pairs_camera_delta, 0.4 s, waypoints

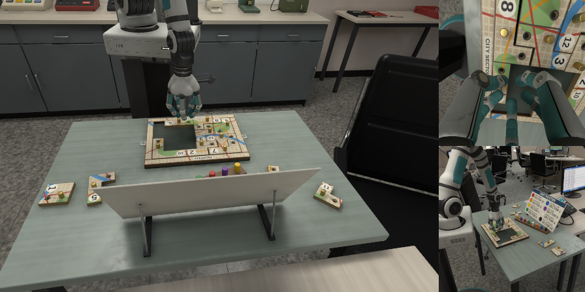R -123 -118 945, -4 78 62, -60 48 -64, 31, tips 0 -23 147, 22 -7 147, 14 19 146, -14 19 146, -22 -7 147. Base. Camera 568, 4 -79 -62

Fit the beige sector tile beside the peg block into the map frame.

position x=+78 y=+44 z=-51 rotation rx=+1.3 ry=-22.4 rz=-17.3 grip=+1 thumb thumb_x=+0 thumb_y=+0 thumb_z=+0 index index_x=+0 index_y=+0 index_z=+0 middle middle_x=-1 middle_y=-1 middle_z=+0 ring ring_x=-1 ring_y=+1 ring_z=+0 little little_x=+0 little_y=+0 little_z=+0 | base forward=+0 left=-1 turn_left=+0.0
